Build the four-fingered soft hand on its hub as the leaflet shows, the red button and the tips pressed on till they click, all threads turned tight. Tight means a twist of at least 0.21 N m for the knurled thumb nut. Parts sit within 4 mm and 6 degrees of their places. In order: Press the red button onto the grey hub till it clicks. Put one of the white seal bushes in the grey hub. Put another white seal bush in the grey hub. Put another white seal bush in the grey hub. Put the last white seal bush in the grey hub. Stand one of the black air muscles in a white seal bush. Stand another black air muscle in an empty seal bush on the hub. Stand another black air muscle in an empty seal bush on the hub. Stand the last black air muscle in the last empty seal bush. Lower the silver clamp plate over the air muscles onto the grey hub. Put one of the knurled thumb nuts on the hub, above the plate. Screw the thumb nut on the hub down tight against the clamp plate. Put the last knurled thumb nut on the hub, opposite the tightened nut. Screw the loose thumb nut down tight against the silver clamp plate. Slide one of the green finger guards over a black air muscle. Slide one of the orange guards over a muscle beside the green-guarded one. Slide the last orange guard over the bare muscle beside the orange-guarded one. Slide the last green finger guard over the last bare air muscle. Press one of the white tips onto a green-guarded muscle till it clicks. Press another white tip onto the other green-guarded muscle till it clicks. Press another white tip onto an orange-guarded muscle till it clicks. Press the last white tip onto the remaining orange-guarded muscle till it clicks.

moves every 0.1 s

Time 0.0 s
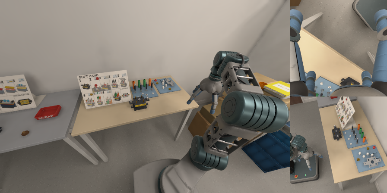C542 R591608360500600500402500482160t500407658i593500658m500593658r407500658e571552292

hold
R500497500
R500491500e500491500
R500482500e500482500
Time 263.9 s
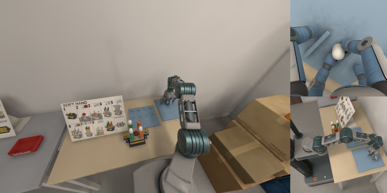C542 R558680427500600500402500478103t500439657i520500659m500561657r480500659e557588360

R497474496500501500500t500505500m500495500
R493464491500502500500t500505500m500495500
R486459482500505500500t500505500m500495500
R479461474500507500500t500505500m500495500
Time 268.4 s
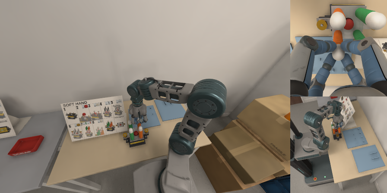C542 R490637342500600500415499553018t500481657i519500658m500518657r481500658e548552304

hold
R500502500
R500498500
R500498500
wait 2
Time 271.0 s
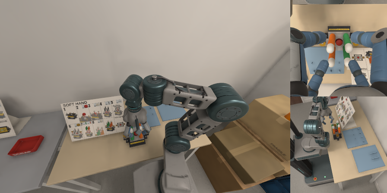C542 R489615314500600501415499553069t500456657i544500658m500544657r456500658e561555303

R500498480
R500499491499500500500
hold
hold
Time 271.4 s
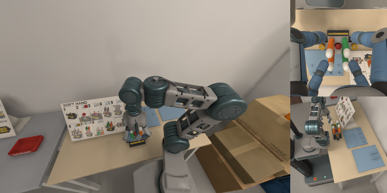C542 R489615310500600500415499553069t500456657i544500658m500544657r456500658e562556305

hold
hold
hold
R500501499
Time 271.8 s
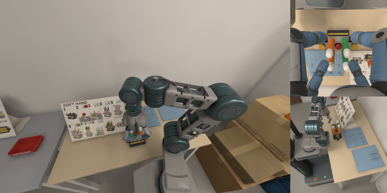C542 R489615310500600500415500553069t500456657i544500658m500544657r456500658e561556305

hold
hold
hold
hold
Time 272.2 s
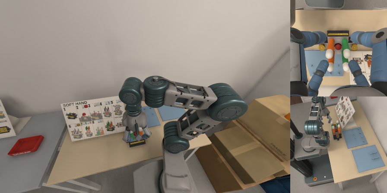C542 R489615310500600500415500553069t500456657i544500658m500544657r456500658e561556304

hold
hold
hold
hold
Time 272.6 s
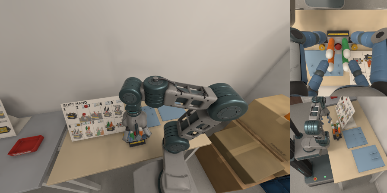C542 R489615310500600500415500553069t500456657i544500658m500544657r456500658e561556304

done
